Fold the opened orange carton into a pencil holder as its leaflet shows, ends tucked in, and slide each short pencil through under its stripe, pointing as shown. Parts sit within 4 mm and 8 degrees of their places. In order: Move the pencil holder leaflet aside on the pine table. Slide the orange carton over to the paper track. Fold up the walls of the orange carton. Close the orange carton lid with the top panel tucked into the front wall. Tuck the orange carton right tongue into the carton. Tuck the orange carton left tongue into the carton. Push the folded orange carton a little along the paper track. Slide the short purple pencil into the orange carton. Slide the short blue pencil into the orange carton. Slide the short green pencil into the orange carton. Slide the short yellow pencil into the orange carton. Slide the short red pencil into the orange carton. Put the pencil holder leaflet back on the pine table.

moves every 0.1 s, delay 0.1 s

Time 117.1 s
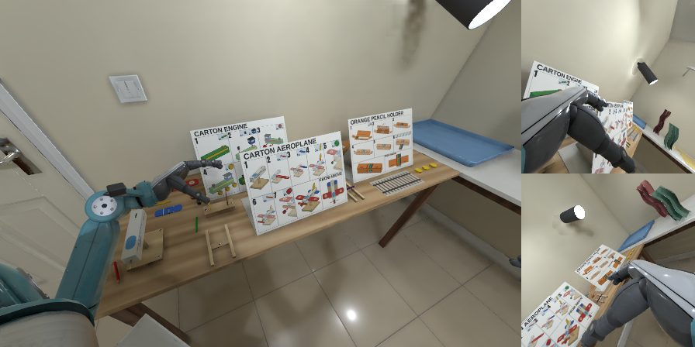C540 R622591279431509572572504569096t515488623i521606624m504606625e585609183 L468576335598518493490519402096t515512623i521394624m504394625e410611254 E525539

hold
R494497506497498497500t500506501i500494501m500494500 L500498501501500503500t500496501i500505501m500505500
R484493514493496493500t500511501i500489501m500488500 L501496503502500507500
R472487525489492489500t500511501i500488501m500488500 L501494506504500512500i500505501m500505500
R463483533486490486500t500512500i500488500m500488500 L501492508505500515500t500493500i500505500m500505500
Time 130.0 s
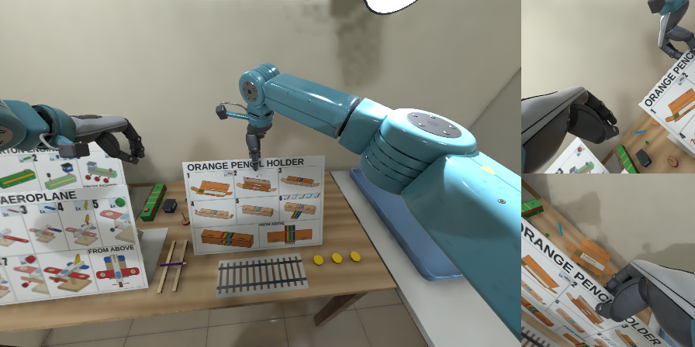C542 R496581351503591459494541591012t515532624i521558626m504561625e549535299 L426560334503597525490526404003t515462624i521444626m504444625e371558262 E503541

Rt500504500i500495499m500495500
Rt500505500i500498499m500495500
Rt500505500m500495500
Rt500505500m500496500
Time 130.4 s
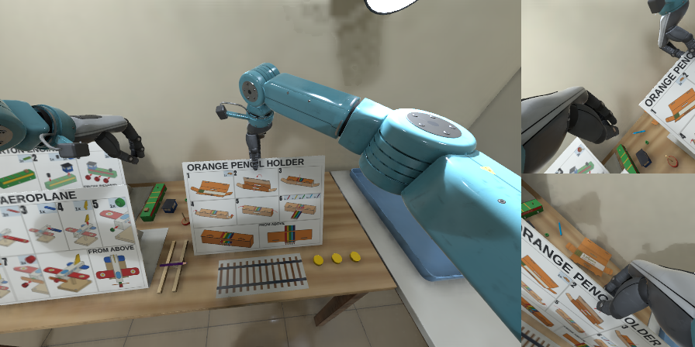C542 R496581352503591459494541591002t515536624i521552626m504555626e549535299 L426560334503597525490526404003t515462624i521444626m504444625e371558262 E503541

Rt500506498i499494498m500498498
Rt502518492i498486494m500494496
Rt504529485i498479489m501490493
Rt504532483i498477488m501489494
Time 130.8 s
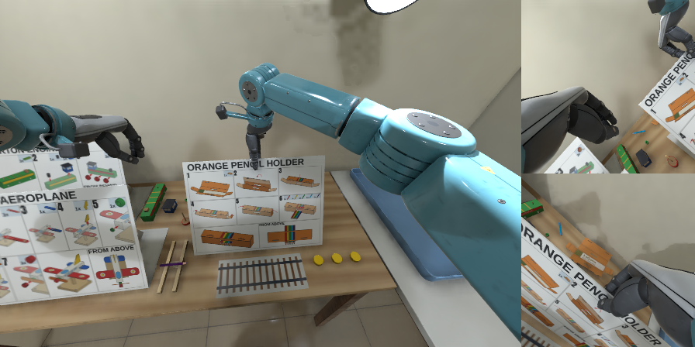C542 R495581351503591459494541591000t515539624i520552625m504553625e549535299 L426560334503597525490526404003t515462624i521444626m504444625e371558262 E503541

Rm501489494
Rt504530484
hold
R500498497
R501495492
R501493487
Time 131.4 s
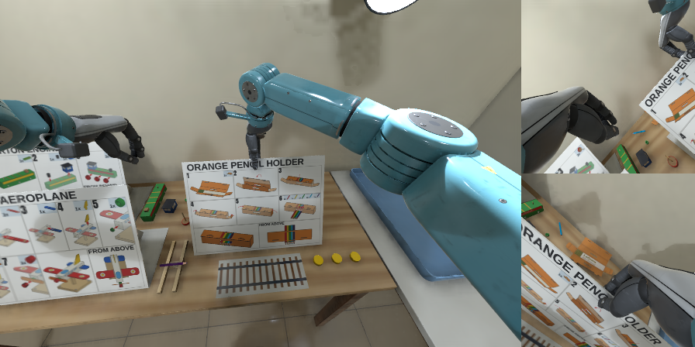C542 R496581351503591459494541591000t516540623i522552625m505553625e550535299 L426560334503597525490526404003t515462624i521444626m504444625e371558262 E503541

R501492485
R501491484
R501490484
R503488483
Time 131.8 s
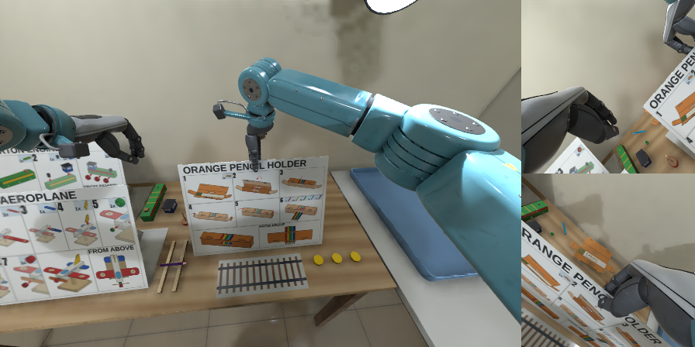C542 R496578344502592460494540591000t516540624i522551625m505552625e555534300 L426560334503597525490526404003t515462624i521444626m504444625e371558262 E503541

R505487481
R509483479
R513479477e522488497
R520478478e528487495
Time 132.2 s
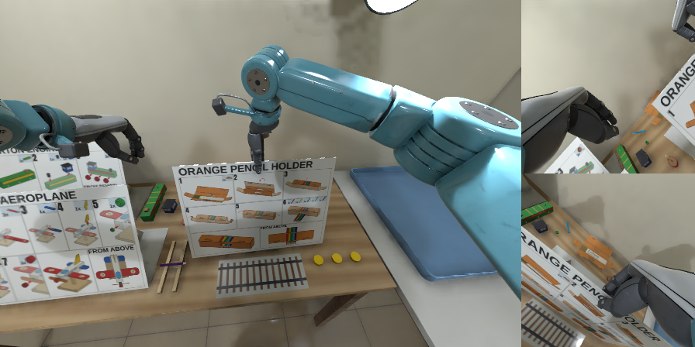C542 R499572336502592460494540591000t515539624i522551625m505552625e561531299 L426560334503597525490526404003t515462624i521444626m504444625e371558262 E503541

R529483482
R538488489
R543494496
R545498500
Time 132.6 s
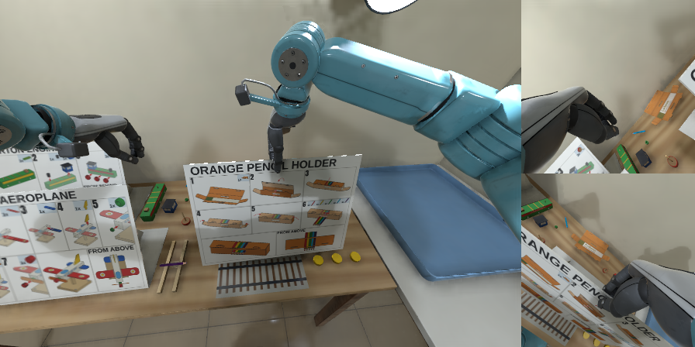C542 R511565330502592460494540591000t515539624i522551625m505552625e575528297 L426560334503597525490526404003t515462624i521444626m504444625e371558262 E503541

R546500501
R546500502e537502485
R546499502
R545499501
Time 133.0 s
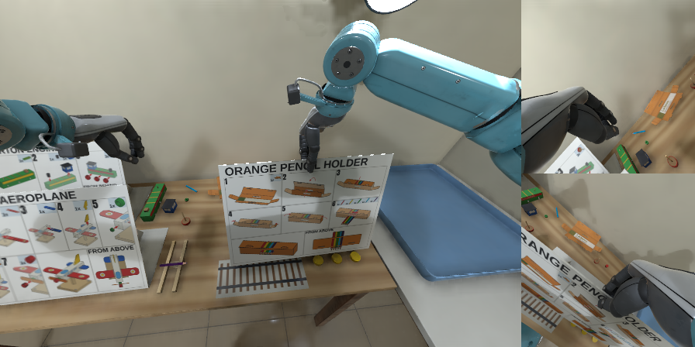C542 R531566330502591460494540591000t515539624i522551625m505552625e590530292 L426560334503597525490526404003t515462624i521444626m504444625e371558262 E503541

R545499501
R541499501
R533499501
R522499501
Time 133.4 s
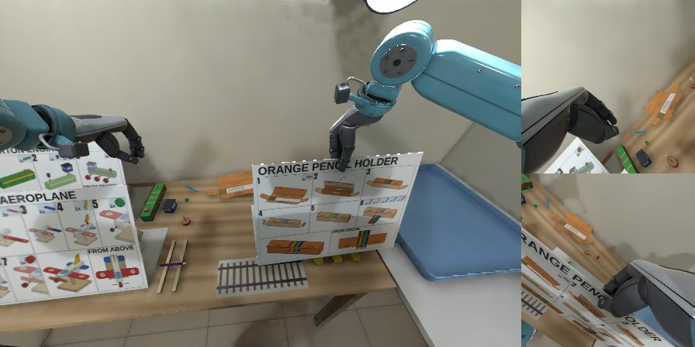C542 R548565330502591460494541591000t515539624i522551625m505552625e603531285 L426560334503597525490526404003t515462624i521444626m504444625e371558262 E503541

R512499501
R506499500
hold
hold
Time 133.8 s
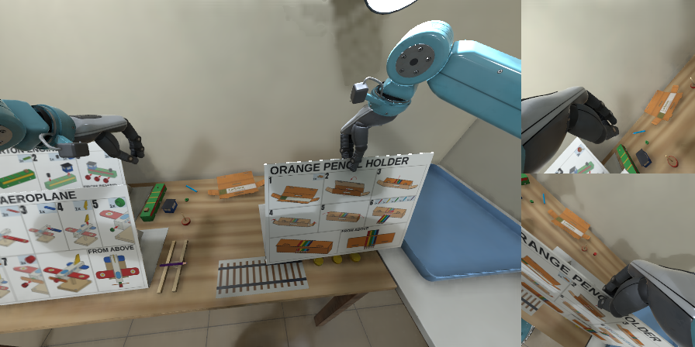C542 R553565330502591459494541591000t515539624i522551625m505552625e606532282 L426560334503597525490526404003t515462624i521444626m504444625e371558262 E503541

hold
hold
L509505506
L519510513501500500500
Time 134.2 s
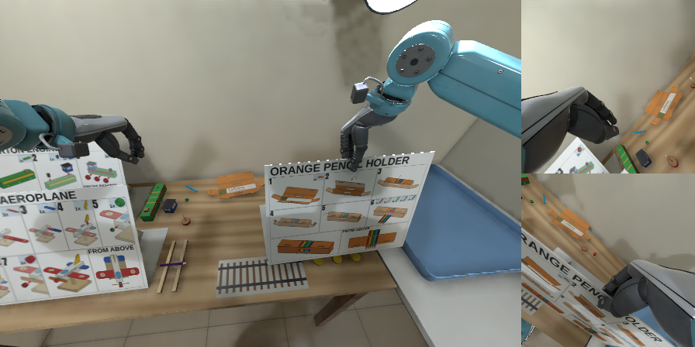C542 R553565330503591459494541591000t515539624i522551625m505552625e607532282 L426560334503597526490526404002t515462624i521444626m504444625e371558262 E503541

L530515521502500500500
L537519526503499500500
L542522529503499500500
L545523530503499500500
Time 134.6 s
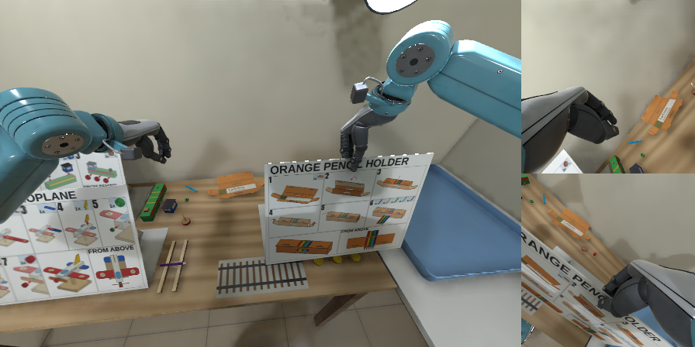C542 R553565330503591459494541591000t515539624i522551625m505552625e606532282 L439567343503596528490528404002t515462624i521444626m504444625e380565273 E503541

L546524531503500500500
L546525532503500500500
L543527532503500499500
L539529531504499499500
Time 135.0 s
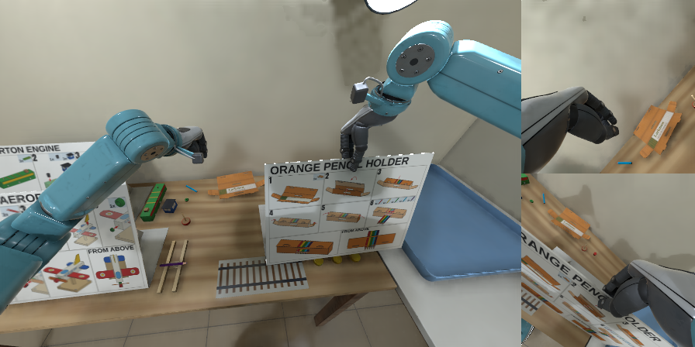C542 R553565330503591459494541591000t515539624i522551625m505552625e606532282 L458577356503595531491531405002t515462624i521444626m504444625e396574286 E503541

L531532528
L522534526
Rt505531484m500490495 L513537524501500500500
L508538522e511510499
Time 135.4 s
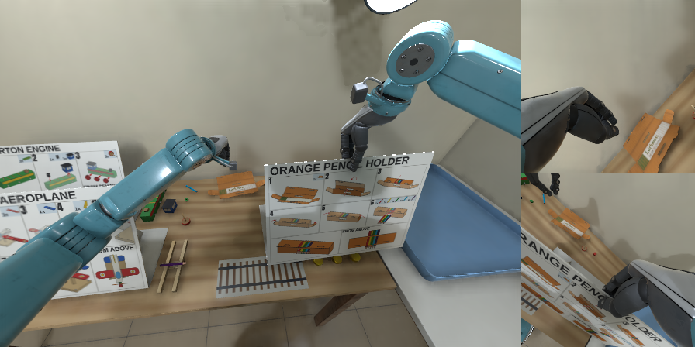C542 R553565330503591459494541591000t515539624i522551625m505552625e606532282 L471591368503594533492533406002t515462624i521444625m504444625e409580290 E503541

L504540521e509509498
L502540521e510509497
L502540520e512510497
L502540520e514509499
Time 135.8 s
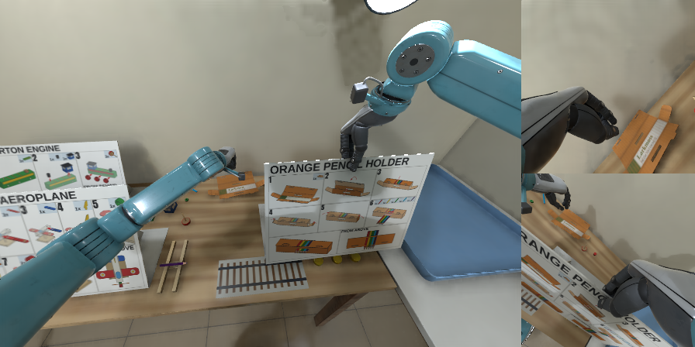C542 R553566330503591459494541591000t516539624i522551625m504552625e606532282 L473607377503594534491534406002t515462624i521444626m504444625e415584290 E503541

L501541520
L501539520
R500499500 L501533516
L500525512
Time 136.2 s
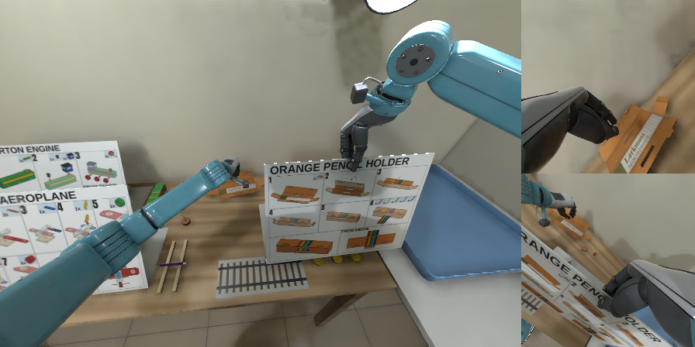C542 R553565330503591459494541591000t516539624i522551625m504552625e607532282 L474623385503594534491534406002t515462624i521444626m504444625e422587290 E503541

L499515508
L499508504
L499503502
hold
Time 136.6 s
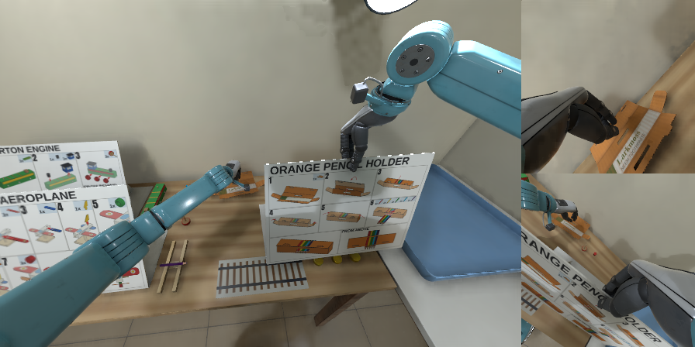C542 R553566330503591459494541591000t516539624i522551625m504552625e606532282 L475628388503594534491534406002t515462624i521444626m504444625e426588290 E503541

hold
L500500500
hold
hold
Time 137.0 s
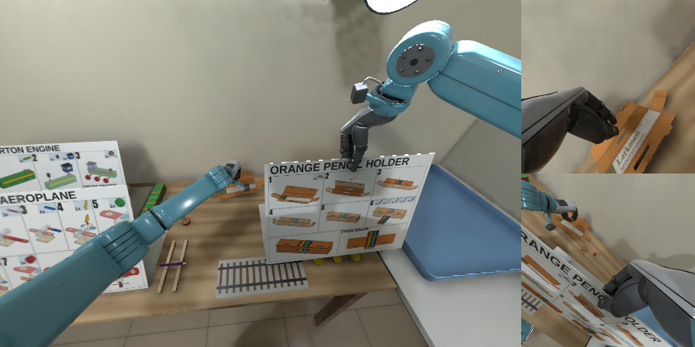C542 R553566330502591459494541591000t516539624i522551625m504552625e607532282 L475629388503594534492534406002t515462624i521444626m504444625e426588290 E503541

L500510499
L500519499
L500521499
L500517500
